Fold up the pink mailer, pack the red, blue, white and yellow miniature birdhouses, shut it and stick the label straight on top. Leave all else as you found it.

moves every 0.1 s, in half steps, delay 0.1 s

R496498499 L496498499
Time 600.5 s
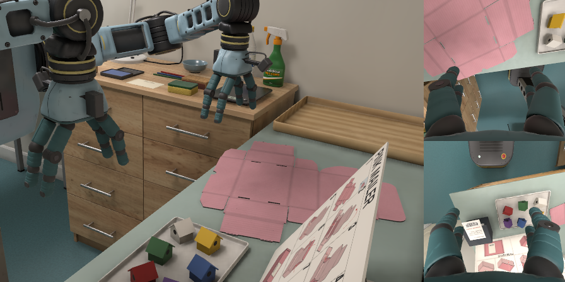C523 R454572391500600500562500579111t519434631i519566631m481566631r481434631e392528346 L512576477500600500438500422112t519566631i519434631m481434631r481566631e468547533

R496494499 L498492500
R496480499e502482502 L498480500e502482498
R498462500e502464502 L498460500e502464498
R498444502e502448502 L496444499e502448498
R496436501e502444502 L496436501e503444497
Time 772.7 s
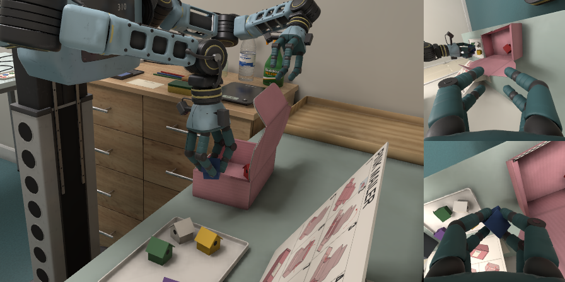C523 R506597452513599489567499575011t519489629i519516629m481510630r481484630e437525423 L549565530468564431542575551033t518524631i519475631m481476631r481524631e512555616

R584504629498446497500e593512582
R568532601498458497500e575522572
R550564568498470497500e556536559
R530594533501484497500e535552537
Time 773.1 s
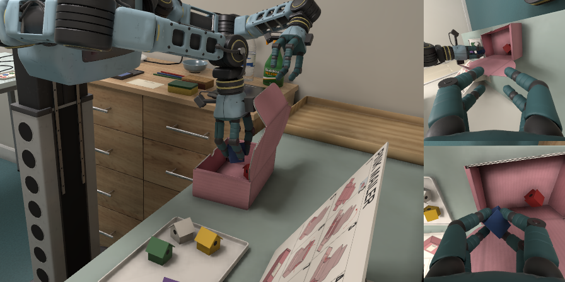C523 R519598471516598491545500589011t519489629i519516629m481510630r481484630e448526433 L549565530468564431542575551033t518524631i519475631m481476631r481524631e512555616

R515606512t499509497i501488496m501484492r501516493e524558525
R506596501
R501574497
R498546497
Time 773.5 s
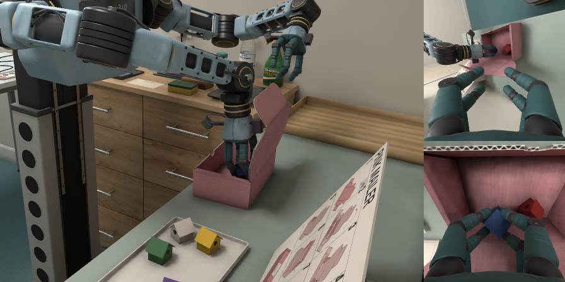C523 R523614475517598493539500592011t519489630i519516629m481510630r481485630e454535438 L549565530468564431542575551033t518524631i519475631m481476631r481524631e512555616

hold
hold
hold
Ri501487496m501484492r501514494
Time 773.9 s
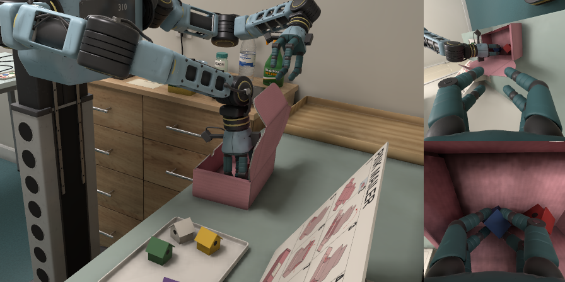C523 R523620475517598493539500592011t519489630i519516629m481510630r481485630e454538439 L549565530468564430542575551033t518524631i519475631m481476631r481524631e512555616

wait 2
Rt499509496i501487496m501484492r501514494
Ri501487495m501484492r501514494
Ri501487495m501484492r501514494
Ri501487495m501484492r501514494
Ri501488495m501484492r501514494
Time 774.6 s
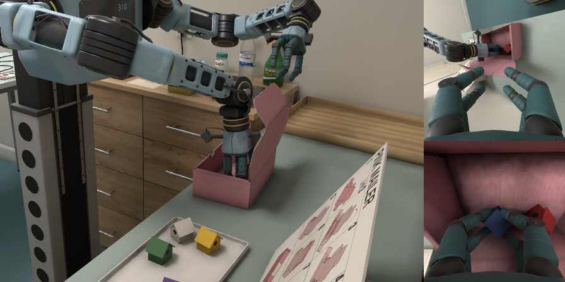C523 R523620475517598493539500592011t519489630i519516630m481510630r481485630e454538439 L549565530468564430542575551033t518524631i519475631m481476631r481524631e512555616

Ri501488495m501484492r501514494
Ri501488495m501484492r501514494
Ri501488496m501484492r501514494
Rt499505498i501494498m501492496r501507497
Rt500499500i500500501m500501500r500499500
Rt500498500i500502500m500502500r500498500
Rt500496500i500504500m500504500r500496500
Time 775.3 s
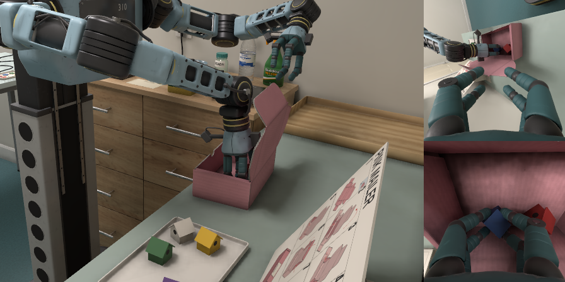C523 R523620475517598493539500592014t519487630i519517630m481511630r481484630e454538439 L549565530468564430542575551033t518524631i519475631m481476631r481524631e512555616

Rt500488500i500511500m500514500r500489500
Rt499474500i500525500m500528500r500475501
Ri500519500m500525500r500481501
Rt500487500i500512500m500515500r500489500
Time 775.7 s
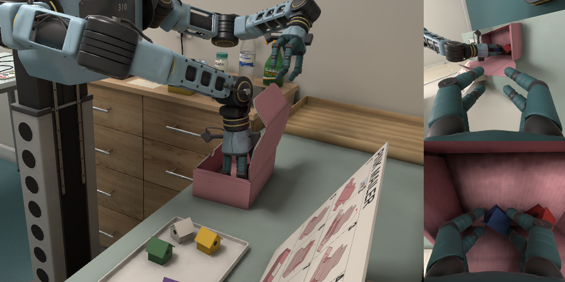C523 R523620475517598493539500592045t519470631i519532631m481528631r481470631e454538439 L549565530468564430542575551033t518524631i519475631m481476631r481524631e512555616

Ri500501500m500505500r500497500
Rt500501501
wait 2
R494474499
R491432501
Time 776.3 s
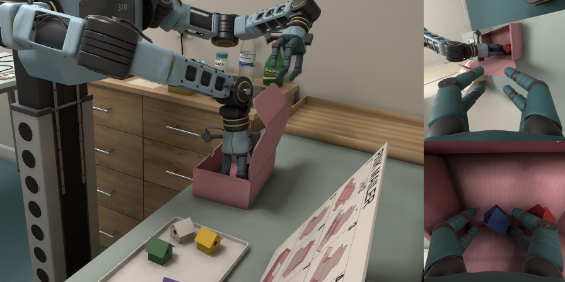C523 R523620475517598493539500592057t518463631i519537631m481538631r481463631e454538439 L549565530468564430542575551033t518524631i519475631m481476631r481524631e512555616

R485396496500498500500
R477378487e473434470
R459398457499492503500
R439438416502486506500
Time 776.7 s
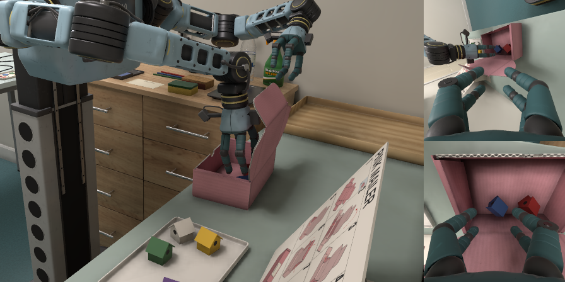C523 R521604474518598493538500593057t518463631i519537631m481538631r481463631e451531435 L549565530468564430542575551033t518524631i519475631m481476631r481524631e512555616

R423476381501480509500
R414498360501478509500e397496418
R410506356501478509500
R409508357502478511500
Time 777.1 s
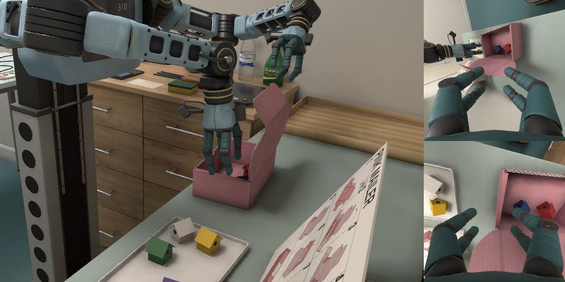C523 R507600452515599496526500597057t518463631i519537631m481538631r481463631e433527420 L549565529468564430542575551033t518524631i519475631m481476631r481524631e512555616

R410508358502478511500
R409510357502476511500e393510459
R423508381501480509500
R450506425
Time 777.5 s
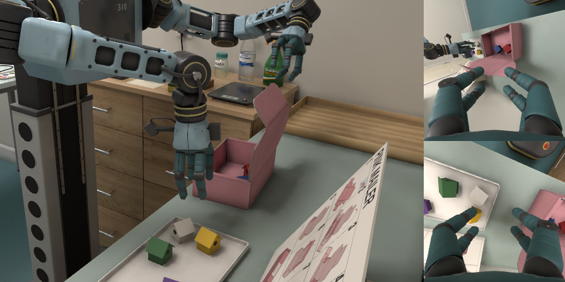C523 R494601432511599499515500599057t518463631i519537631m481538631r481463631e419528413 L549565530468564430542575551033t518524631i519475631m481476631r481524631e512555616

R476502468
hold
hold
hold
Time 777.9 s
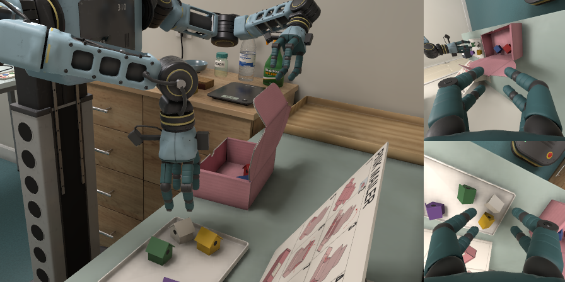C523 R490601426509600499511500599057t518463631i519537631m481538631r481463631e412529411 L549565530468564431542575551033t518524631i519475631m481476631r481524631e512555616

R496530498500504500500t500505499i500495500m500495500r500505500
R496558498500506500500t500505499
R496576498500508500500t500505500i500495500m500495500r500505500
R497574499t500505500i500495500m500495500r500505500
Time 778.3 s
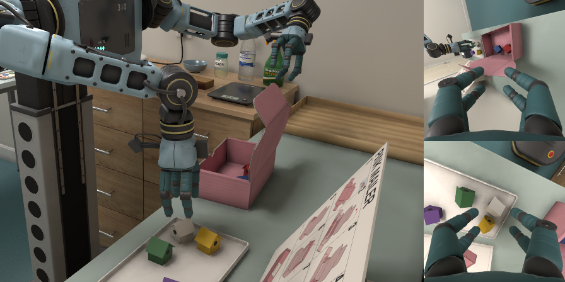C523 R490607425508600499513500599050t518467630i519533631m481534631r481466631e413530411 L549565530468564431542575551033t518524631i519475631m481476631r481524631e512555616

R498568501i500495500m500495500r500505500
R496562501t500505500i500495500m500495500r500505500
R496542501t500504500i500495500m500495500r500505500
Rt500504500i500496500m500495500r500505500
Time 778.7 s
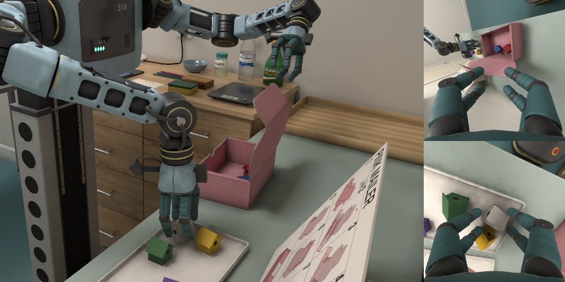C523 R490618425508600499515500599040t518472631i519528631m481529631r481471631e415535412 L549565530468564431542575551033t518524631i519475631m481476631r481524631e512555616

Rt500504500i500496500m500495500r500505500
R498500501t500504500i500496500m500495500r500505500
Rt500504500i500496500m500495500r500505500
Rt500504500i500496500m500495500r500505500
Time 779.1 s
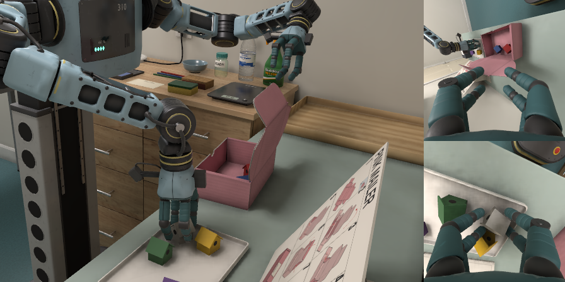C523 R490620425509600499515500599030t518477631i519524631m481524631r481477631e415536412 L549565530468564431542575551033t518524631i519475631m481476631r481524631e512555616

Rt500504500i500496500m500496500r500504500
Rt500504500i500496500m500496500r500504500
Rt500504500i500501500m500496500r500499500
Rt500504500i500501500m500496500r500499500
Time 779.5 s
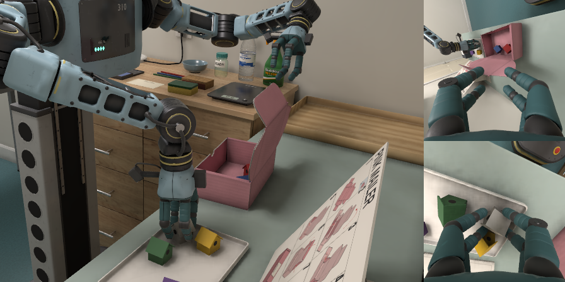C523 R490620425509600499515500599022t518482631i519521631m481519631r481480631e415536412 L549565530468564431542575551033t518524631i519475631m481476631r481524631e512555616

Rt500504500m500496500
Rt500504500m500495500
Rt500504500
Rt500504500m500498500
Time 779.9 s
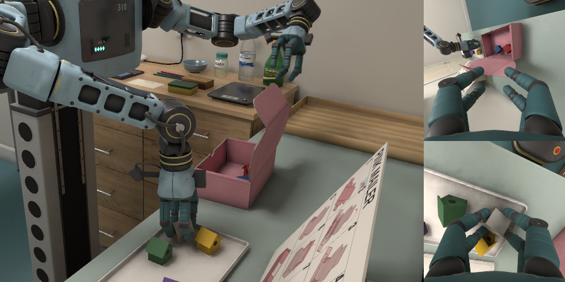C523 R490620425509600499515500599019t518486631i519522631m481515631r481479631e415536412 L549565530468564431542575551033t518524631i519475631m481476631r481524631e512555616

Rt500503499i500493498m500494498r500507498
Rt500507496i500486495m500487494r500515495
Rt500510494i500480492m500481490r500520492
Rt500510495i500483493m500482491r500517493
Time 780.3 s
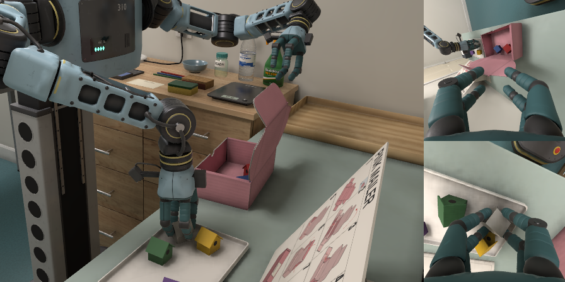C523 R490620425509600499515500599012t519489630i519518630m481512630r481483630e415536412 L549565530468564431542575551033t518524631i519475631m481476631r481524631e512555616

Ri500487496r500513495
Ri500488496m500484493
hold
hold
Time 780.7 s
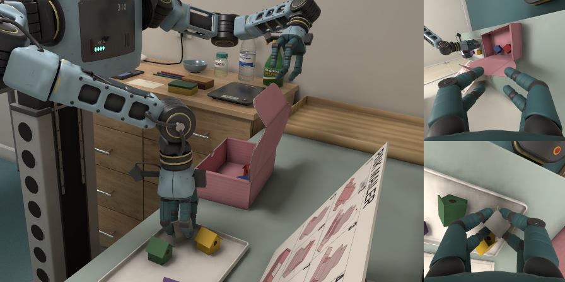C523 R490620425509600499515500599009t519490629i519516629m481511630r481486629e415536412 L549565530468564431542575551033t518524631i519475631m481476631r481524631e512555616

R498454501e496478501
R499410503e489464498
R511374519500502500500e493452500
R520374544500508500500e512452507
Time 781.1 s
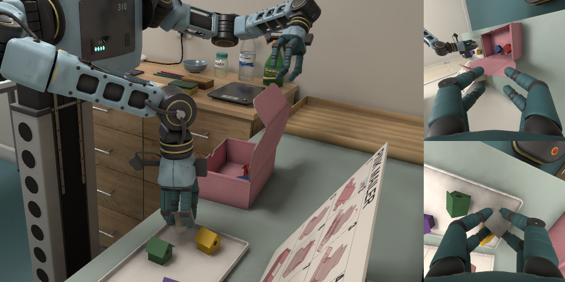C523 R490612425509600498515500599009t519490629i519515629m481510630r481486629e414533411 L549565529468564431542575551033t518524631i519475631m481476631r481524631e512555616

R538408585500514500500e551460519
R554446620501520502500e583474531
R563478643501520502500e607484544
R561492652501518502500e611492553
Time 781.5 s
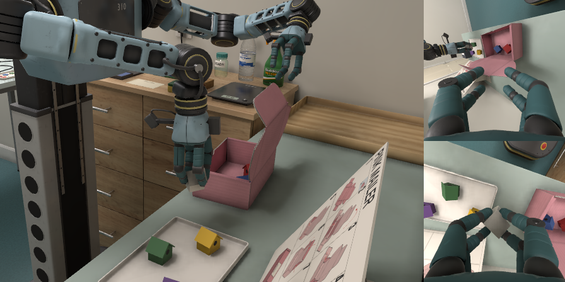C523 R497597439509600498523500597009t519490629i519515629m481510630r481486629e420526414 L549565529468564431542575551033t518524631i519475631m481476631r481524631e512555616

R555498653500514500500e607490563
R550498654501512497500
R547498656501510497500
R547498656502510499500
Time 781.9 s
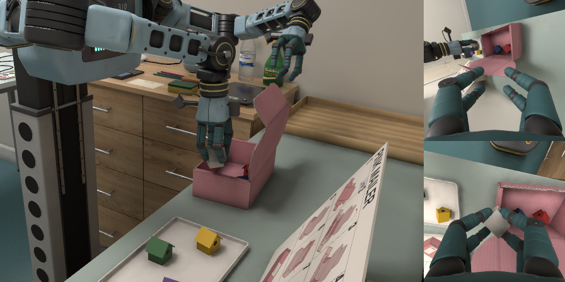C523 R507597465508600496531501595009t519490629i519515629m481510630r481486629e438525423 L549565530468564431542575551033t518524631i519475631m481476631r481524631e512555616

R549500655502510499500e592508602
R546506647502510499500e584512607
R536532618502508496500e563520590
R524564583502506496500
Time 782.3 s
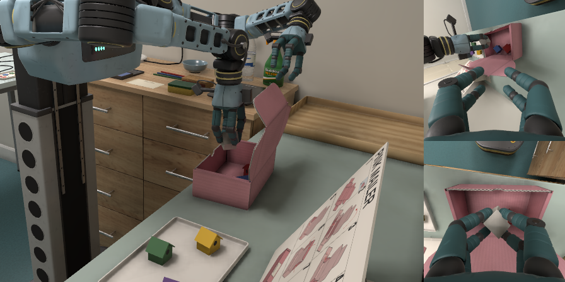C523 R515598490507600496537501593009t519490629i519515629m481510630r481486629e454526440 L549565530468564431542575551033t518524631i519475631m481476631r481524631e512555616

R512594543
R504606517
R499596503
R496576498
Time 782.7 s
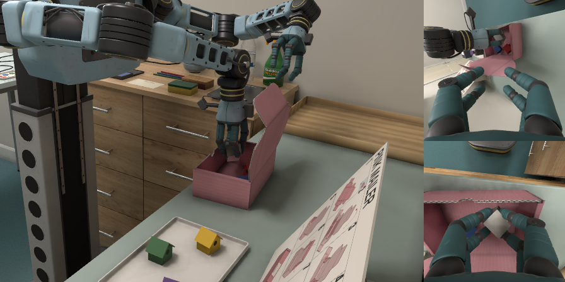C523 R517612498508600496539500592009t519490629i519515629m481510630r481486629e460533449 L549565530468564431542575551033t518524631i519475631m481476631r481524631e512555616

R496546498
hold
Ri501489496m501485493r501512496
R497500499500500500500t499509497i501489496m501485493r501512496
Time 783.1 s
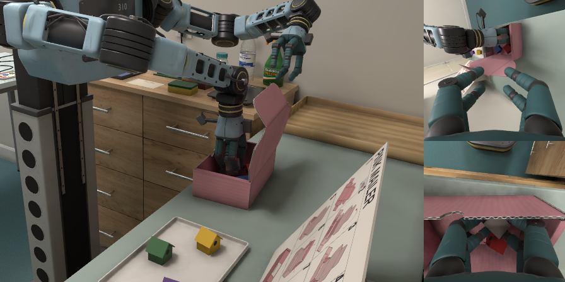C523 R517620498508600497538500592009t519490629i519515629m481510630r481486629e460539450 L549565530468564430542575551033t518524631i519475631m481476631r481524631e512555616

Ri501489496m501485492r501512496
Ri501489496m501484492r501512496
Ri501489496m501484492r501512495
Rt499504498i501494498m501492496r501506498
Rt500500499i500499500m500501500r500500499
Rt500498500i500502500m500502500r500498500
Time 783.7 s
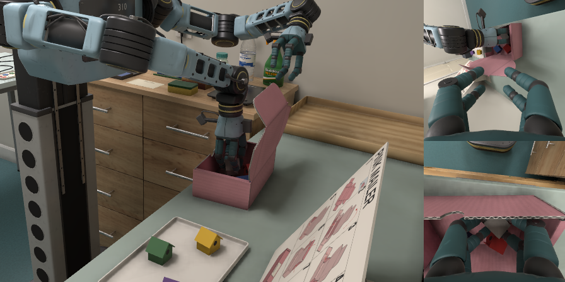C523 R517620498508600496539500592009t519490629i519516629m481511630r481486629e460539450 L549565530468564430542575551033t518524631i519475631m481476631r481524631e512555616

Rt500496500i500504500m500504500r500496500
Rt500487501i500511500m500513500r500488501
Rt499472501i500526501m500527500r500474501
Rt499476501i500521501m500524500r500480501
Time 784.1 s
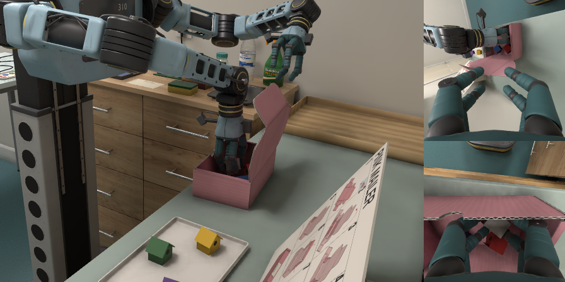C523 R517620498508600496539500592019t519484630i519520630m481516630r481481629e460539450 L549565530468564430542575551033t518524631i519475631m481476631r481524631e512555616

Rt499486501i500513501m500515501r500488501
Rt500497500i500502500m500505500
Rt500501500i500498500
hold
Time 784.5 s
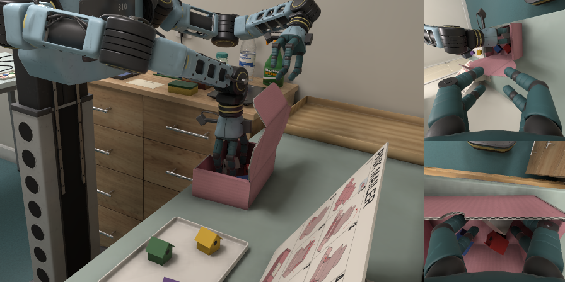C523 R517620498508600497539500592059t519463631i519538631m481537631r481463631e460539450 L549565530468564430542575551033t518524631i519475631m481476631r481524631e512555616

Ri500499500
R497476499e499480498
R497434499
R496396493
R492378481500498500500
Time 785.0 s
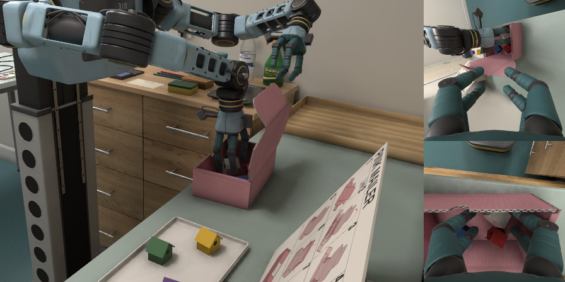C523 R517612498508600496538500592058t519463631i519537631m481537631r481463631e460533449 L549565530468564430542575551033t518524631i519475631m481476631r481524631e512554616

R482394452500494500500
R469432410500488500500e451458427
R455468376501484502500
R449490356499482503500
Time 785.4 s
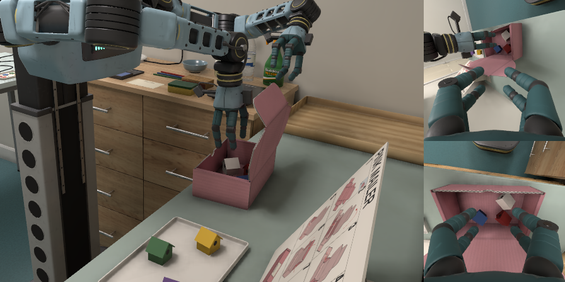C523 R515599489509600497535500594058t519463631i519537631m481537631r481463631e456527442 L549565530468564430542576550033t518524631i519475631m481476631r481524631e512554616

R445496349499482503500
R446500348498482501500e406502414
R448500347498480501500e403504423
R452502347498478501500e407504437
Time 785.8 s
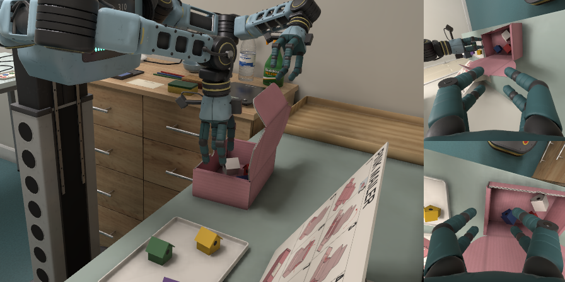C523 R506598465509600498525500597058t519463631i519537631m481537631r481463631e441526426 L549565530468564430542575551033t518524631i519475631m481476631r481524631e512555616

R462506343499476503500e416506450
R477510340499470503500
R495514337498466501500
R509516337498462501500
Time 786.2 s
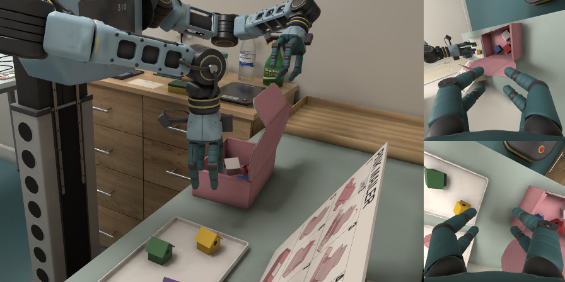C523 R501599439509600500509499600058t519463631i519537631m481537631r481463631e426527416 L549565530468564430542575551033t518524631i519475631m481476631r481524631e512555616

R512516364497466499500
R508510415
hold
hold
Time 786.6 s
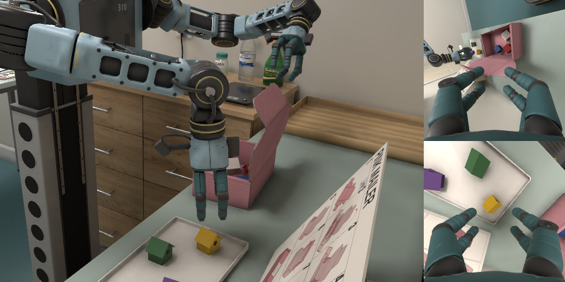C523 R503601419509600501492499600058t519463631i519537631m481537631r481463631e423530414 L549565529468564431542575551033t518524631i519475631m481476631r481524631e512555616

hold
R498498501500500500500
hold
hold
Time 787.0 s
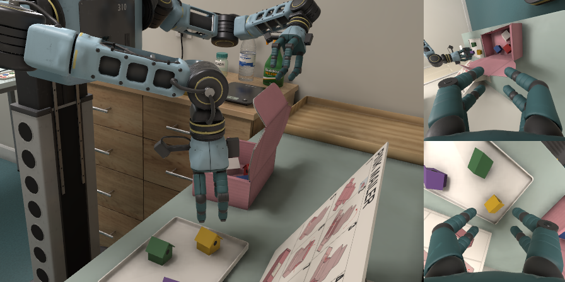C523 R503601418509600501492500600058t519463631i519537631m481537631r481463631e423531414 L549565530468564431542575551033t518524631i519475631m481476631r481524631e512555616

R498530501500502500500t500505500i500495500m500495500r500505500
R499558503500504500500
R499576503t500505500i500495500m500495500r500505500e517524508
R498574501t500505500i500495500m500495500r500505500e519524507
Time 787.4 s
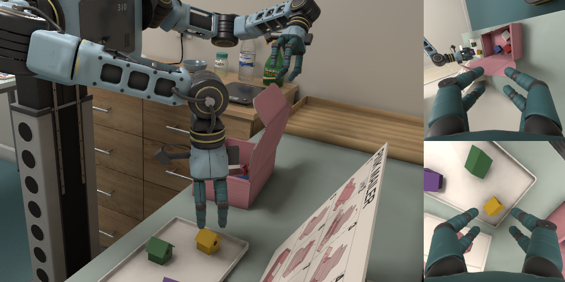C523 R503607418508600501493500600050t519467631i519534631m481534631r481466631e424532415 L549565530468564431542575551033t518524631i519475631m481476631r481524631e512555616

R498568501t500505500i500495500m500495500r500505500
R497562499t500505500i500495500m500495500r500505500
R498542501t500505500i500495500m500495500r500505500
Rt500505500i500495500m500495500r500505500
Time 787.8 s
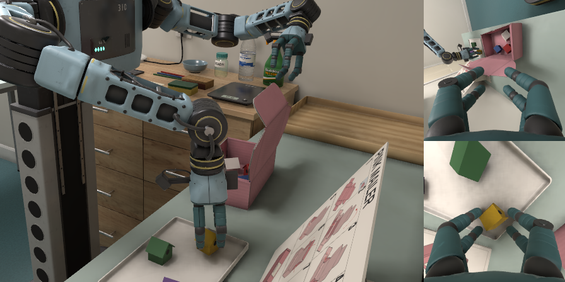C523 R504618418508600501494500600040t519473631i519529631m481529631r481471631e426536416 L549565530468564431542575551033t518524631i519475631m481476631r481524631e512555616

R497506499t500505500i500495500m500495500r500505500
Rt500505500i500495500m500495500r500505500
Rt500505500i500495500m500496500r500505500
Rt500505500i500495500m500496500r500505500
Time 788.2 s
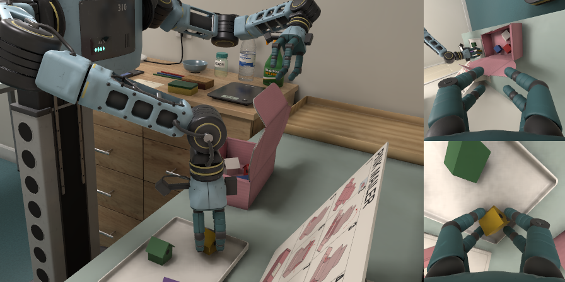C523 R504620418508600501493500600028t519479631i519523631m481523631r481477631e427538416 L549565530468564431542575551033t518524631i519475631m481476631r481524631e512555616

Rt500505500i500495500m500496500r500505500
Rt500505500i500495500m500496500r500505500
Rt500499500i500495500m500501500r500505500
Ri500495500r500505500
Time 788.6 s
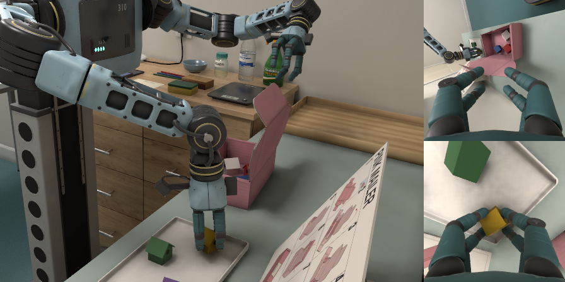C523 R504620418509600501493500600018t519483631i519518631m481521631r481482631e427538416 L549565530468564431542575551033t518524631i519475631m481476631r481524631e512555616

Ri500495500r500505500
Ri500495500r500505500
Ri500495500r500505500
Rt500505498i500494497m500493498r500507497
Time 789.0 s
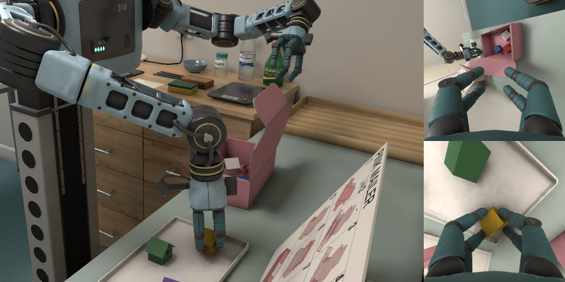C523 R504620418509600501493500600016t519481631i519513632m481523631r481487632e427538416 L549565530468564431542575551033t518524631i519475631m481476631r481524631e512555616

R498474501t500510497i500487494m500485496r500513494
R498430501t500514495i500481490m500480493r500519490
R496390512499504498500t500510496
R491372533499508498500m500487495r500518491e481442493
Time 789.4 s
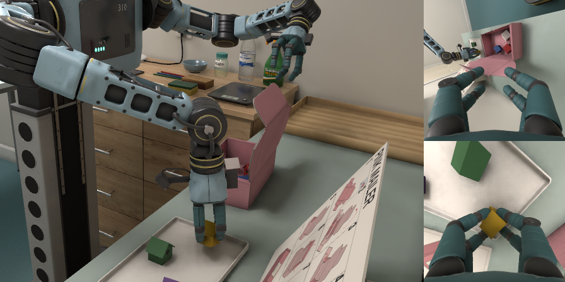C523 R504614418509600501494500600008t519487629i519511630m481516630r481489630e426536416 L549565529468564431542575551033t518524631i519475631m481476631r481524631e512555616

R486390569500518500500
R481428612501528502500i500484492
R484464645501536502500
R493486661501538502500
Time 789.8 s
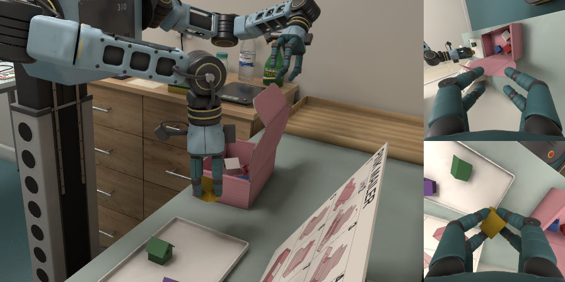C523 R502598430509600499505501600008t519487629i519511630m481516629r481490630e423528415 L549565530468564431542575551033t518524631i519475631m481476631r481524631e512555616

R508496666501536502500e572482539
R523498663503532501500
R533500661502530499500
R539500659502530499500
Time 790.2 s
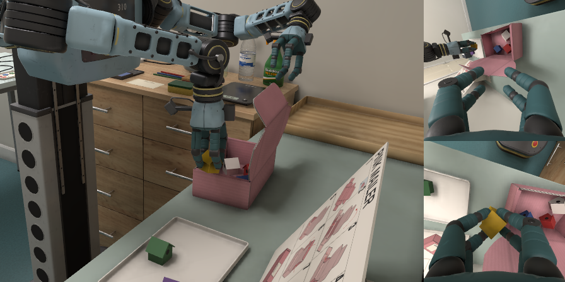C523 R504597457508600497525501597008t519487629i519511630m481516629r481490630e432525420 L549565530468564431542575551033t518524631i519475631m481476631r481524631e512555616

R535518638502526499500
R528550602502518499500e570522564
R514584560502510499500
R506606527
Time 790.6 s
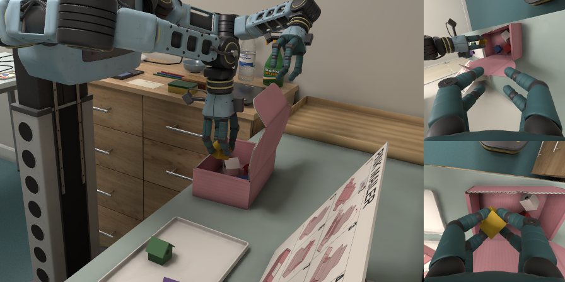C523 R510602478508600496538501593008t519487629i519511630m481516629r481490630e447526432 L549565530468564431542575551033t518524631i519475631m481476631r481524631e512555616

R498604508
R497586502
R496560501
hold
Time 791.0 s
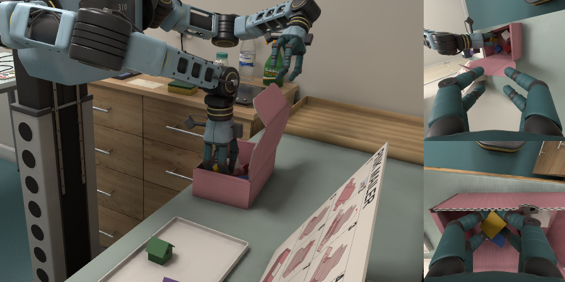C523 R510618481508600496539501592008t519487629i519511630m481516629r481490630e452534436 L549565530468564431542575551033t518524631i519475631m481476631r481524631e512555616

hold
R497504499t499506498r500516492
hold
hold
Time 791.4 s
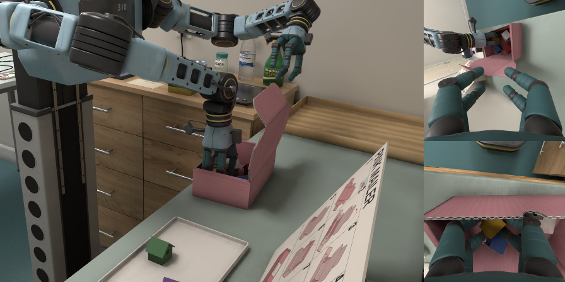C523 R510620481508600496539500592008t519486629i519510630m481515629r481489630e452536436 L549565530468564430542575551033t518524631i519475631m481476631r481524631e512555616

R497498499
hold
hold
hold
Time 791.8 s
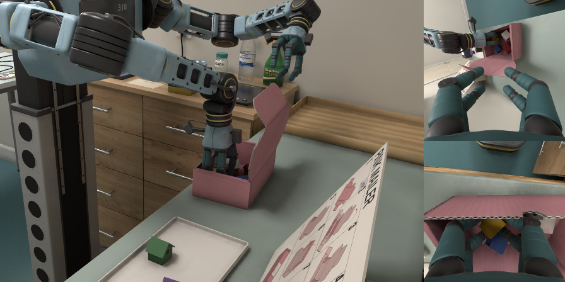C523 R510620481508600496539500592008t519486629i519510630m481515629r481489630e452536436 L549565530468564430542575551033t518524631i519475631m481476631r481524631e512555616

Ri500486493m500490496r500515492 L500504493496516486500
Rt500503499i500493497m500495498r500507497 L504512485492532474500
Rt500499500i500501500m500501500r500499500 L509516477490544463500
R499494498t500497500i500502500m500502500r500497500 L510518476488548460500
R499460498t500495500i500504500m500504500r500496500 L510518476487548458500
